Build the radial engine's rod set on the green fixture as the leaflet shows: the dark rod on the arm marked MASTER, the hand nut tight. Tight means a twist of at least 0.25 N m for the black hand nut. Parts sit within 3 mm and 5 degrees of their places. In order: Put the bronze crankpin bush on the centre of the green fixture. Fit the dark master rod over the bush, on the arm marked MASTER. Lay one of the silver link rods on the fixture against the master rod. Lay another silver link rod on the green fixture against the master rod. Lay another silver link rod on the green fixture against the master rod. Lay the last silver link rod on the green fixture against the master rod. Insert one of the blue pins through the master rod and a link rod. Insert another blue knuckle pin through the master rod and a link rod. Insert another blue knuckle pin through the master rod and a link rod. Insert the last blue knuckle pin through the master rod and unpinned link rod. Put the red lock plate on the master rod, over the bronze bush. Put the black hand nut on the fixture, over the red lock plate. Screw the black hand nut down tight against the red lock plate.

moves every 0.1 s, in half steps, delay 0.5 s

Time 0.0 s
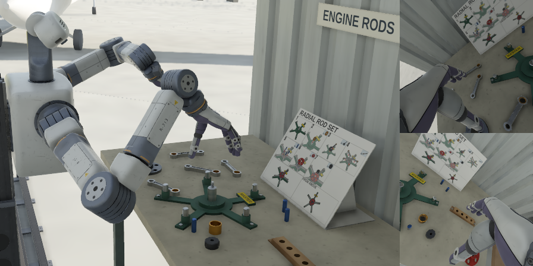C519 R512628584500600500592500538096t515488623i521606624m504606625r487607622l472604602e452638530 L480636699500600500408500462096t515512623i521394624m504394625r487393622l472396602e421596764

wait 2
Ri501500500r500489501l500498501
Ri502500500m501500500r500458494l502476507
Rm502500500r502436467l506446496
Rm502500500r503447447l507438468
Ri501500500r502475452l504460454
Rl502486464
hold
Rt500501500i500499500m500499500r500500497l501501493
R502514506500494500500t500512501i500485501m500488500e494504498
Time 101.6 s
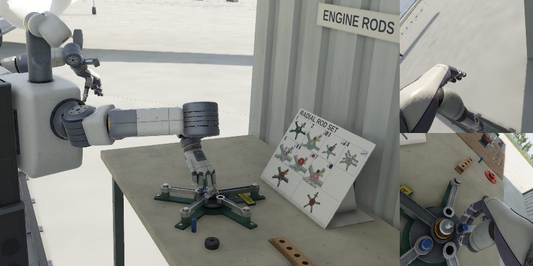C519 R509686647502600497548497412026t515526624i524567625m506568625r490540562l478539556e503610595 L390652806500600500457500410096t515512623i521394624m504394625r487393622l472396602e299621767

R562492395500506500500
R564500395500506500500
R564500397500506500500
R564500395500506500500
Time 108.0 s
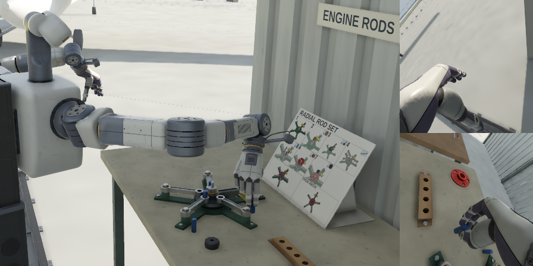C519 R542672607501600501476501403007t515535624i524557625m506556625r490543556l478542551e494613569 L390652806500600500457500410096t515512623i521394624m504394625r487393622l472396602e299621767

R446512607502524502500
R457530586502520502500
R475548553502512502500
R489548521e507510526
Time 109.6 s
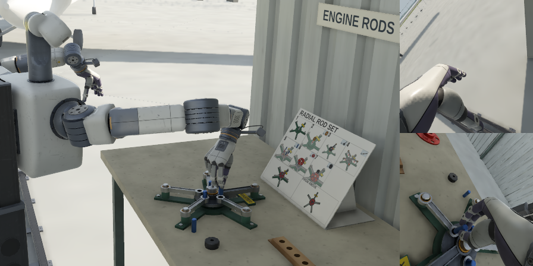C519 R522679647498600500448499414007t515535624i524557625m506556625r490543556l478542551e504609600 L390652806500600500457500410096t515512623i521394624m504394625r487393622l472396602e298621767

R500522502
R500522500
R500516500
hold
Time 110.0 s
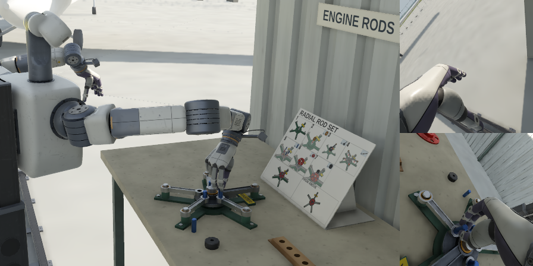C519 R522682648495600498448496414007t515535624i524557625m506556625r490543556l478542551e504610602 L390652806500600500457500410096t515512623i521394624m504394625r487393622l472396602e298621767

hold
hold
Rt500505499i499497500m500497499
R500498500t500501500i500499500m500499500
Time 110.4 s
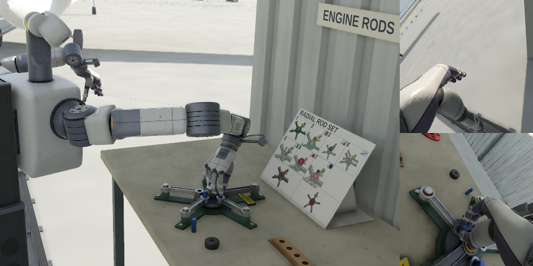C519 R522686648495600498448496414007t515535624i524557625m506556625r490543556l478542551e505612603 L390652806500600500457500410096t515512623i521394624m504394625r487393622l472396602e299621767

Rt500498500i500502500m500502500
Rt500496500i500504500m500504500
Rt500492500i500509500m500511500r500499502l500499501
Rt500492500i500509500m500511500r501497503l501497503
Rt500496500i500506500m500507500r500499505l501498505
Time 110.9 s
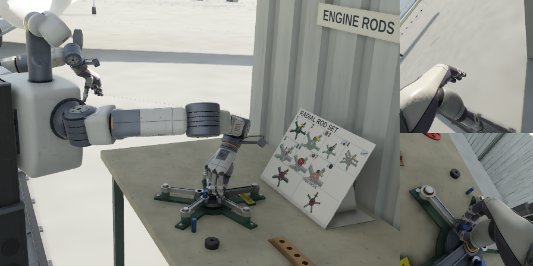C519 R522686648495600498448496414007t515535624i524557625m506556625r490543556l478542551e505612603 L390652806500600500457500410096t515512623i521394624m504394625r487393622l472396602e299621767

Rr500499503l500499503
Rr500501505l500500502
R500488498r500499505l500500502
R498464496
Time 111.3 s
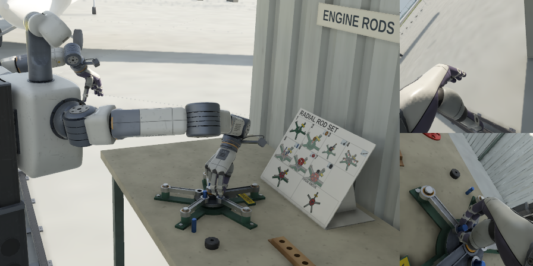C519 R522686648495600498448496414016t515530624i524561625m506560625r490543556l478542551e505612603 L390652806500600500457500410096t515512623i521394624m504394625r487393622l472396602e299621767

R487448477500496500500t500499500i500501500m500501500r500499503
R471448448500492498500l501500502
R456462422500488496500
R449480405500486496500e470494390
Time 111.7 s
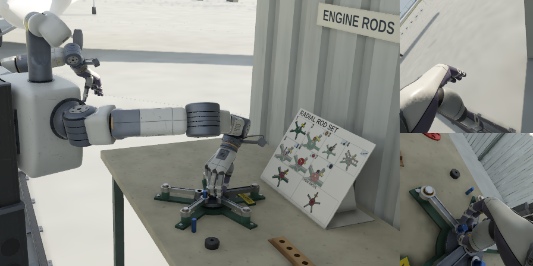C519 R522686648495600498448496414026t515526624i524567625m506568625r490541561l478539555e505612603 L390652806500600500457500410096t515512623i521394624m504394625r487393622l472396602e299621767

R445494399502486498500l500500501e464506390
R445500401502486498500l500500501e456516387
R445506405500486498500e452524393
R447516405500486498500e447528403
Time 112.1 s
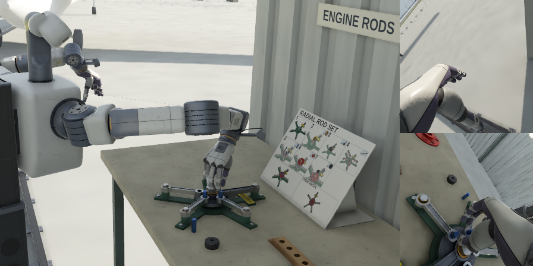C519 R520678644496600498451496413027t515526624i524568625m506568625r490540566l478539557e503609597 L390653806500600500457500410096t515512623i521394624m504394625r487393622l472396602e298621767

R458532424500488498500e454524423
R474546455e474524459
R489544481
hold
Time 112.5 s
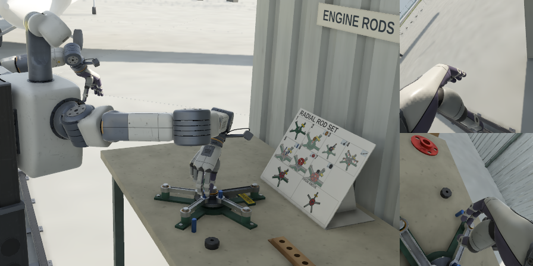C519 R510676625498600500459499409028t515525624i524568625m506569625r490540566l479539559e497610575 L390652806500600500457500410096t515512623i521394624m504394625r487393622l472396602e298621767

R500506500
hold
R498500500500498500500
hold
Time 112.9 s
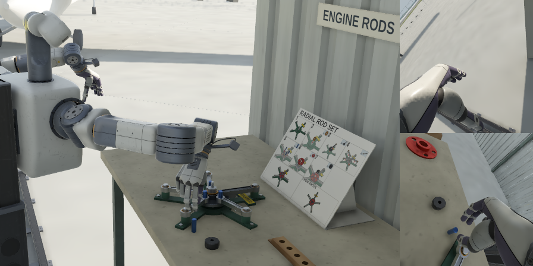C519 R501681610500600500466501406028t515525624i524568625m506569625r490540566l479539559e488615560 L390652806500600500457500410096t515512623i521394624m504394625r487393622l472396602e298621767

hold
R504518502
R504534502
R504544500
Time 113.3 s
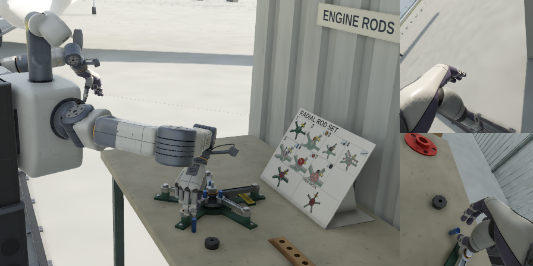C519 R501684610500600500466500406028t515525624i524568625m506569625r490540566l479539559e488616560 L390653806500600500457500410096t515512623i521394624m504394625r487393622l472396602e298621767

R502538500t500504500i500495500m500495500
R500526500e504510504
R500514500m500495500
R500504500t500503500i500495500m500495500
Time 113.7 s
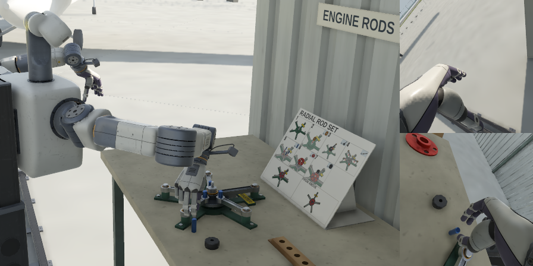C519 R501685610500600500467500406028t515525624i524568625m506569625r490540566l479539559e488616561 L390652806500600500457500410096t515512623i521394624m504394625r487393622l472396602e299621767

Rt500503500i500495500m500495500
Rt500503500i500495500m500495500
Rt500503500i500495500m500495500
Rt500504500i500495500m500495500
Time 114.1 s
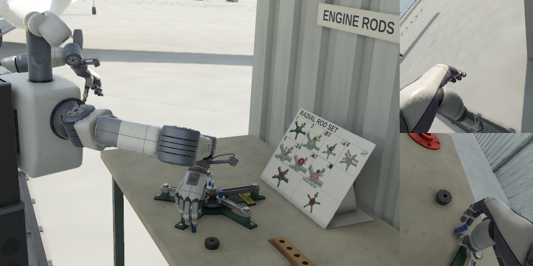C519 R501692610500600500467500406022t515528624i524565625m506565625r490540566l479539559e490617563 L390653806500600500457500410096t515512623i521394624m504394625r487393622l472396602e299621767

Ri499495500m500495500
Rt500499500m500500499
Rt500504499i499498499m500498499
Rt501510497i499497498m500496498r500500497l500500498
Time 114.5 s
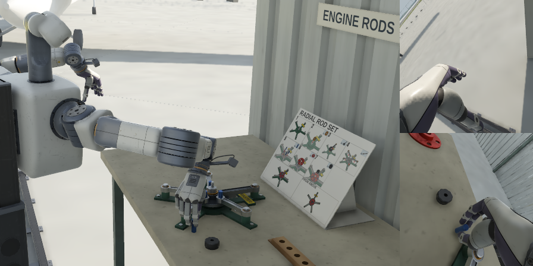C519 R501693610500600500467500406013t515531624i524559625m506559625r490540566l479539559e490618562 L390652806500600500457500410096t515512623i521394624m504394625r487393622l472396602e299621767

R500488500t501510497m500496498l501500497
R500466502m500496498r500500497
R501440516i499496499m500495498r500500497l501501497
R502422536t500508498i499495499r500500497
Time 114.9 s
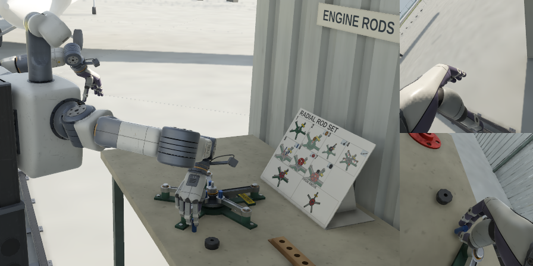C519 R501693610500600500467500406009t515532625i524555626m506556626r490540566l479539559e490618562 L390652806500600500457500410096t515512623i521394624m504394625r487393622l472396602e299621767

R505426562500500502500t500509498l500500498
R507444587t500510497i499494498m499494497r500500497l500500498
R509464603t500512497l500500498
R508474609r500501497l500501498e542456604
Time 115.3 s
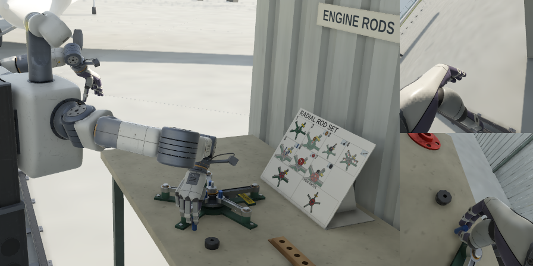C519 R501690610500600500467500406008t515534624i524556625m506556625r490540563l479539557e489617562 L390652806500600500457500410096t515512623i521394624m504394625r487393622l472396602e299621767

R508478609l500501498
R508478609
R506488606r500501499l500501499
R507502602
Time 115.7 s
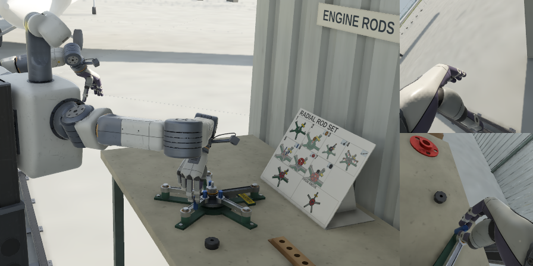C519 R502677621499600500467500406007t515533624i524555626m506556626r490540560l479540554e494612569 L390652806500600500457500410096t515512623i521394624m504394625r487393622l472396602e299621767

R506524582
R503540550r499501499
R501542518
R500524502
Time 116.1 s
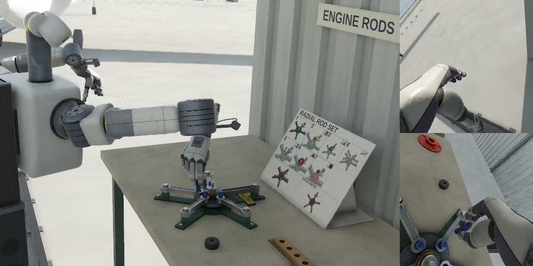C519 R504672641499600500467499406007t515534624i524555625m506556625r490541558l479541552e501605590 L390652806500600500457500410096t515512623i521394624m504394625r487393622l472396602e299621767

hold
hold
hold
R500500500498500500500
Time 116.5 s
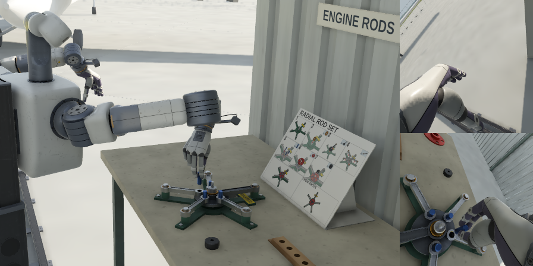C519 R505676658499600499467499406007t515534624i524555625m506556625r490541557l478542551e504605607 L390653806500600500457500410096t515512623i521394624m504394625r487393622l472396602e299621767

R500500500494502502500
R500502500492500502500
R500502502492500502500
R500502502492500500500
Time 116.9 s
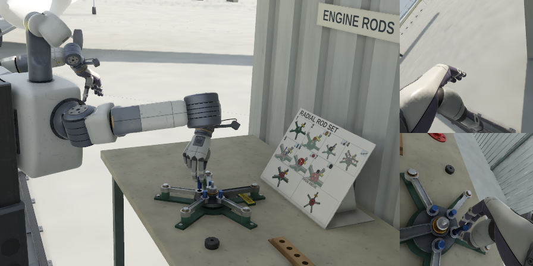C519 R505679658499600500467500406007t515534624i524555625m506556625r490542556l478542551e504607608 L390652806500600500457500410096t515512623i521394624m504394625r487393622l472396602e299621767

R500502502492500500500
R500510502494500500500
R500518500
R500524500e501506512
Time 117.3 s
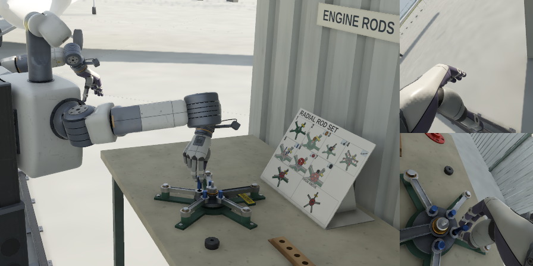C519 R505679658498600496467496406007t515534624i524555625m506556625r490542556l478542551e505607610 L390652806500600500457500410096t515512623i521394624m504394625r487393622l472396602e299621767

R500524500
R498524500
R498522500
R500514500
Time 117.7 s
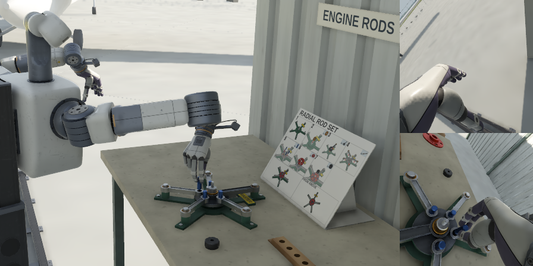C519 R505680658498600492467492406007t515534624i524555625m506556625r490542556l478542551e505607612 L390652806500600500457500410096t515512623i521394624m504394625r487393622l472396602e299621767

hold
R500502500
hold
hold
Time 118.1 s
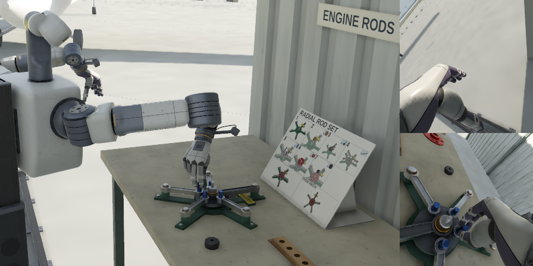C519 R505684658498600492466492406007t515534624i524555625m506556625r490542556l478542551e505609614 L390652806500600500457500410096t515512623i521394624m504394625r487393622l472396602e298621767

Rt500506498i499498499m500497499
R500498500t499500500i500499500m500499500
Rt500498500i500502500m500502500
Rt500496500i500504500m500504500
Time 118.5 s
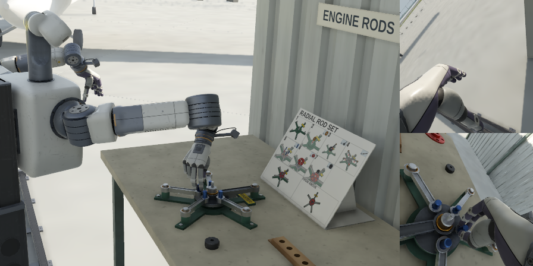C519 R505686658498600492466492406006t515534624i524555625m506556625r490542556l478542551e505610614 L390653806500600500457500410096t515512623i521394624m504394625r487393622l472396602e298621767

Rt500491499i500513499m500511499r500499502l500499501
Rt500491500m500511500l500498504
Rt500496500i500508500m500507500r500499506l500499503
Rr500499504l501499505
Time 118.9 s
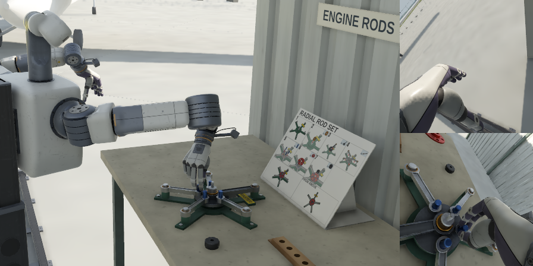C519 R505686658498600492466492406008t515533625i524555626m506556626r490542556l478542551e505610614 L390652806500600500457500410096t515512623i521394624m504394625r487393622l472396602e298621767

Rt500502500m501500500l501499504
R500488500r500500502l501499504
R500468500r500500502
R500444500r500500502l500500502
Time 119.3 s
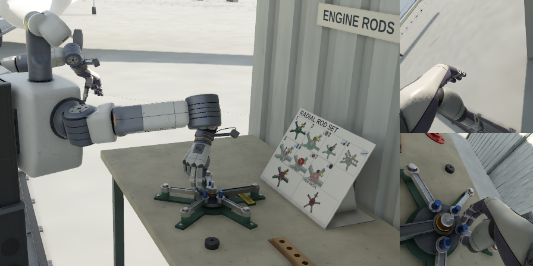C519 R505686658498600492466492406028t515525624i524567625m506567625r490541558l478540553e505610614 L390652806500600500457500410096t515512623i521394624m504394625r487393622l472396602e298621767

R500428500r500500502e490452495
R500426500r500500502e486440497
R500432500
R500454500498500502500
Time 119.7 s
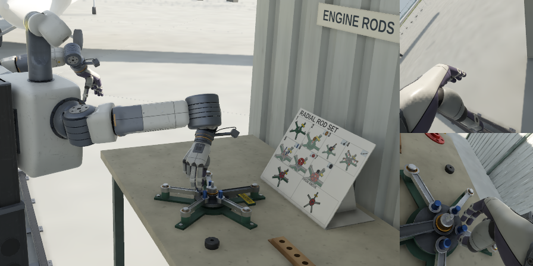C519 R505685658498600492466492406027t515526624i524568625m507568626r490540563l479539558e505609614 L390652806500600500457500410096t515512623i521394624m504394625r487393622l472396602e298621767

R500478500
hold
R500500500
hold
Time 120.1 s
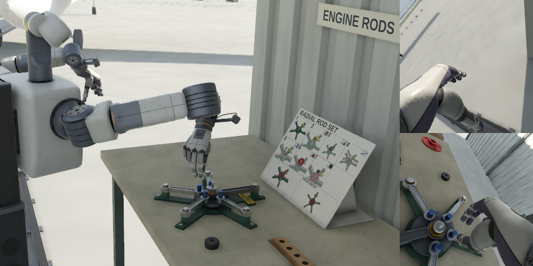C519 R505672658499600492466492406027t515526624i524568625m507568626r490540565l478539560e503601612 L390652806500600500457500410096t515512623i521394624m504394625r487393622l472396602e298621767

B500500499
B500500489
B500500474
B500500463
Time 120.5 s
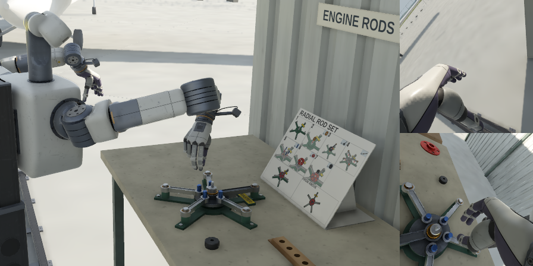C519 R505667658498600491466491406027t515526624i524568625m507568626r490540566l478539560e502598612 L390652806500600500457500410096t515512623i521394624m504394625r487393622l472396602e299621767

B500500464
B500500478
hold
hold
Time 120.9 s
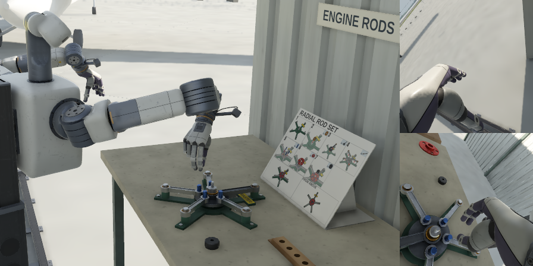C519 R505667656498600491465491407027t515526624i524568625m507568626r490540566l478539560e502598611 L393653806500600500455500410096t515512623i521394624m504394625r487393622l472396602e300621768

hold
hold
hold
hold
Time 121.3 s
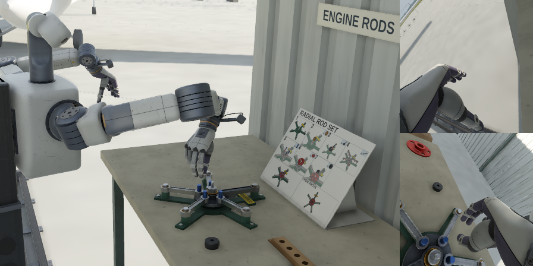C519 R506668644497600492457491410027t515526624i524568625m507568626r490540566l478539560e498598599 L407652803500600500448500415096t515512623i521394624m504394625r487393622l472396602e312621774

hold
hold
R507502476500502500500t500492500i500508500m500508500
R517506449502504500500t500483500i500517500m500517500
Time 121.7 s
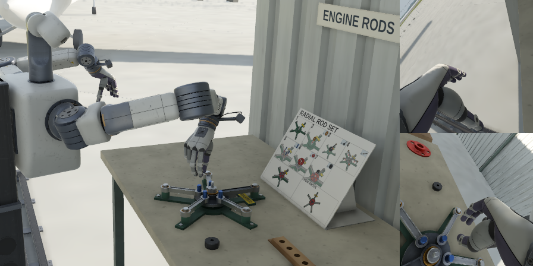C519 R506667645497600491457491410027t515526624i524568625m507568626r490540566l478539560e499598599 L406652803500600500448500414096t515512623i521394624m504394625r487393622l472396602e311621774

R528508417502506500500
R534510398502508500500
R536510390502508498500
R536512390502508498500e473516406
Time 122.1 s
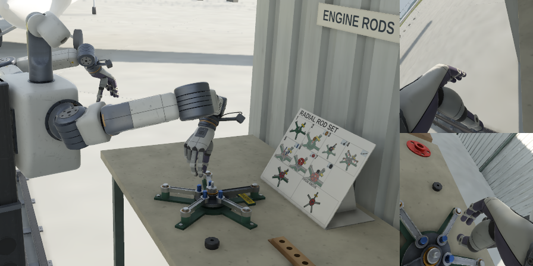C519 R506667645497600491457491410027t515526624i524568625m507568626r490540566l478539560e499598599 L406653803500600500448500414096t515512623i521394624m504394625r487393622l472396602e311621774

R536510390502508498500e469512414
R536510390502508498500e466512420
R536510390502508498500e464514426
R536512390500508498500e464516432
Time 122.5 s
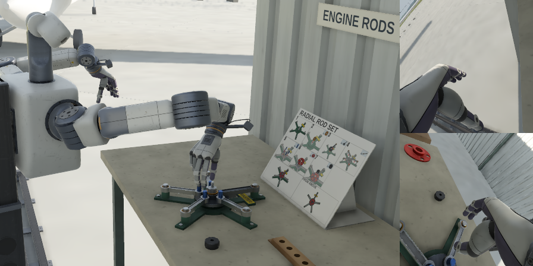C519 R511669629496600493453492412060t515510624i524584625m507584626r490540566l478539560e497601586 L406652803500600500448500414096t515512623i521394624m504394625r487393622l472396602e311621774

R536512388500510498500e463516438
R536510390500508498500e465518444
R538510388502508498500e467518450
R538512388502508498500e468520456
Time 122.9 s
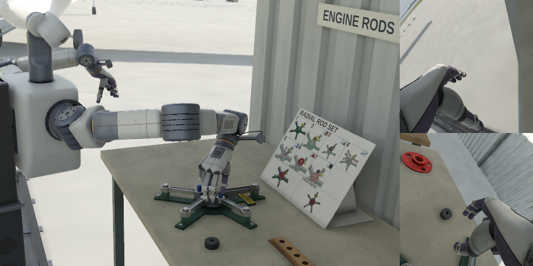C519 R518671607497600495448494414061t515509624i524584625m507585626r490540566l478539560e491604569 L406652803500600500448500414096t515512623i521394624m504394625r487393622l472396602e311621774

R538512388502510498500
R536512390500508498500
R536510390500508498500
R538510390500508498500e483532479
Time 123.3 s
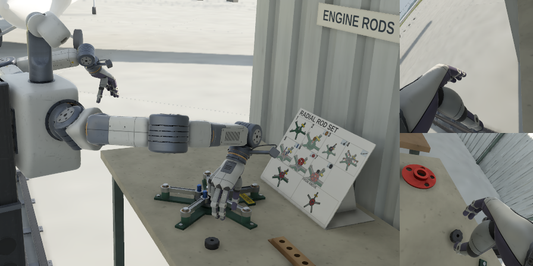C519 R525673586498600496444496418061t515509624i524584625m507585626r490540566l478539560e484607556 L406652803500600500448500414096t515512623i521394624m504394625r487393622l472396602e311621774

R538508388500508498500e493530488
R538512388500508498500e500524496
R536522396500508498500e508516504
R533534406500508496500e515512513
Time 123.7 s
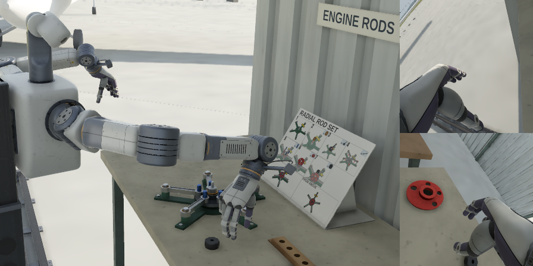C519 R531675564498600498439498421061t515509624i524584625m507585626r490540566l478539560e478612549 L406652803500600500448500414096t515512623i521394624m504394625r487393622l472396602e311621774

R524546433e517512515
R514552463e515512513
R507538490
hold
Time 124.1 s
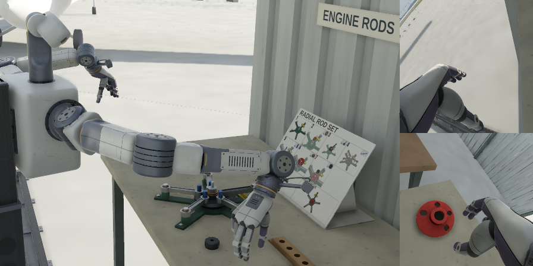C519 R539678540499600500434499425061t515509624i524584625m507585626r490540566l478539560e477618546 L406652803500600500448500414096t515512623i521394624m504394625r487393622l472396602e311621774

hold
R500498500500502500500
hold
hold
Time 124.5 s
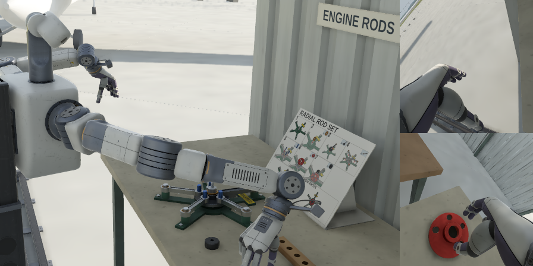C519 R542686531500600500432500426061t515509624i524584625m507585626r490540566l478539560e479619549 L406652803500600500448500414096t515512623i521394624m504394625r487393622l472396602e311621774

hold
R502514502
R504528502500498500500
R504538500
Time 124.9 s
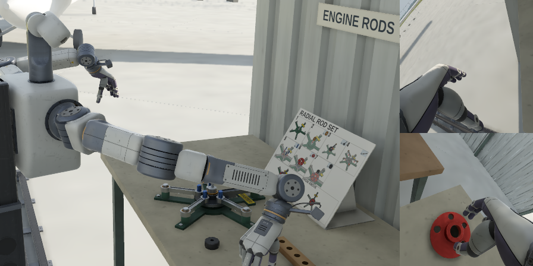C519 R542687531500600500432500427061t515509624i524584625m507585626r490540566l478539560e479620549 L406652803500600500448500414096t515512623i521394624m504394625r487393622l472396602e311621774

R504538500
R502534500
R500530500t500506500i500495500m500495500
R500518500
R500510500t500506500i500495500m500495500
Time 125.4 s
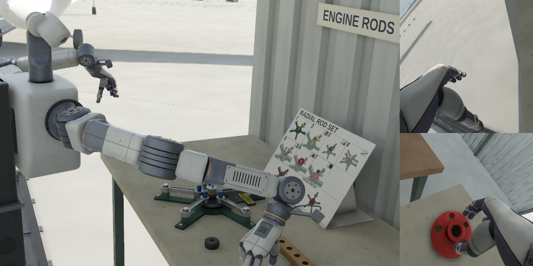C519 R542690531500600500432500427061t515509624i524584625m507585626r490540566l478539560e480620550 L406652803500600500448500414096t515512623i521394624m504394625r487393622l472396602e311621774

Rt500504500i500495500m500495500
Rt500504500i500495500m500495500
Ri500495500m500495500
Rt500499500i500499500m500499500
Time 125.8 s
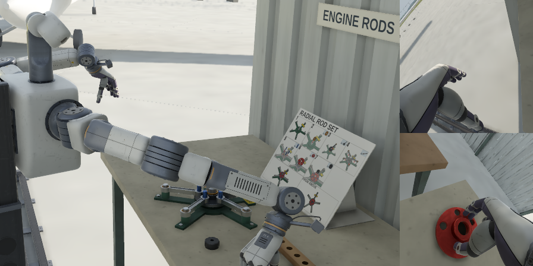C519 R543696531500600500432500426059t515510624i524584625m507584626r490540566l478539560e482622552 L406652803500600500448500414096t515512623i521394624m504394625r487393622l472396602e311621774

Rt501510499i499495499m499495499r500500499l501500499
Rt502521496i499490498m499490497r500500497l501500497
Rt502530493i498486497m499486496
Rt502528493r500500497
Rt502529493i498484497m500486496r500500497l501500497
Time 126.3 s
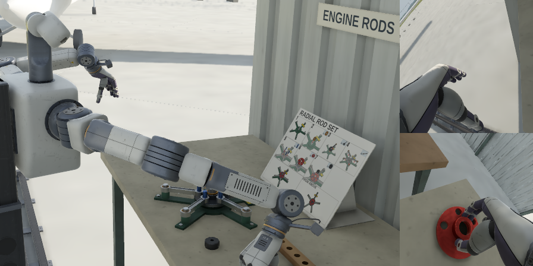C519 R543697531500600500432500426048t515515624i524577626m507577625r490540566l478539560e482622552 L406652803500600500448500414096t515512623i521394624m504394625r487393622l472396602e311621774

hold
Rm500486496r500500497
R500486500r500501497l500500498
R500460504
R497436522500502500500
